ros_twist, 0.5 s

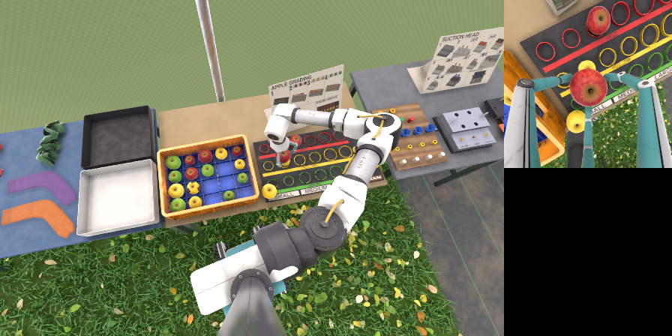R 420 -357 155, -3 -21 -98, -92 -37 11, 68, tips 0 -40 198, 36 21 199, -34 20 199. Base. Camera 28 -32 1254, 33 -14 -93, -39 -92 0

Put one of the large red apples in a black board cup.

twist: {linear: {x: 0.025, y: -0.243, z: -0.023}, angular: {x: -0.01, y: -0.01, z: 0.41}}
gripper: {position: 0.053}
thumb: {thumb_x: 0.000, thumb_y: 0.000, thumb_z: 0.000}
index: {index_x: 0.000, index_y: 0.000, index_z: 0.000}
middle: {middle_x: 0.000, middle_y: 0.000, middle_z: 0.000}
cmd_vel: {linear: {x: 0.000, y: 0.000}, angular: {z: 0.000}}
